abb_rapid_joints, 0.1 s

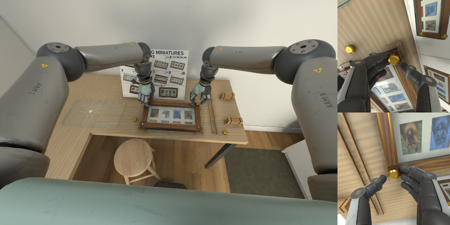R joints 97 13 -125 64 -60 22 59, 646 -139 57, -1 5 -100, 8 100 5, 32, tips 0 -26 145, 23 23 147, 0 24 146, -23 24 147. L joints 92 18 -112 63 -73 12 -70, 633 166 59, -3 1 -100, 89 -45 -3, 32, tips 0 25 145, 23 -24 146, 0 -24 146, -23 -23 146. Torso joints 721. Base. Head 4 54. Camera 129 5 657, 58 4 -82, 7 -100 0
T_ROB_R: MoveAbsJ [96.9,13.2,-125.4,63.9,-59.7,22.4,59.3], vmax, fine, tool0;
T_ROB_R: g_MoveTo 32.2;
T_ROB_R: Set_thumb [0.0,-26.0,144.9];
T_ROB_R: Set_index [23.0,23.5,146.6];
T_ROB_R: Set_middle [0.0,23.8,146.3];
T_ROB_R: Set_ring [-23.0,23.6,146.5];
T_ROB_L: MoveAbsJ [91.8,17.8,-112.3,63.4,-72.5,11.9,-70.0], vmax, fine, tool0;
T_ROB_L: g_MoveTo 32.2;
T_ROB_L: Set_thumb [0.0,25.5,144.7];
T_ROB_L: Set_index [23.0,-23.9,146.5];
T_ROB_L: Set_middle [0.0,-24.5,146.2];
T_ROB_L: Set_ring [-23.0,-23.5,146.0];
Set_torso [721.0];
Set_base [0.0,0.0,0.0];
Set_head [4.0,54.5];

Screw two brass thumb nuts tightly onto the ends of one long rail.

T_ROB_R: MoveAbsJ [97.7,11.8,-127.1,63.2,-59.1,24.5,32.9], vmax, fine, tool0;
T_ROB_R: g_MoveTo 32.1;
T_ROB_R: Set_index [23.0,23.4,146.7];
T_ROB_R: Set_middle [0.0,24.0,146.2];
T_ROB_R: Set_ring [-23.0,23.9,146.6];
T_ROB_L: MoveAbsJ [91.3,17.7,-110.9,61.6,-73.4,12.1,-44.5], vmax, fine, tool0;
T_ROB_L: g_MoveTo 32.6;
T_ROB_L: Set_thumb [0.0,25.4,144.3];
T_ROB_L: Set_index [23.0,-23.8,146.4];
T_ROB_L: Set_middle [0.0,-25.0,146.0];
T_ROB_L: Set_ring [-23.0,-23.7,145.9];
Set_torso [718.8];
Set_base [0.0,-0.1,0.0];
Set_head [3.9,54.4];
